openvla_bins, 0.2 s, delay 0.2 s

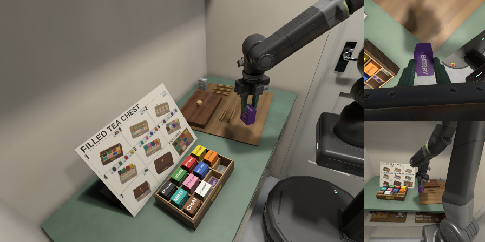R 256 -54 761, 11 76 64, 94 -29 18, 33. Base. Camera 667, -11 -76 -64

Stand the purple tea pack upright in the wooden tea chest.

108 146 109 120 78 84 54 128 128 128
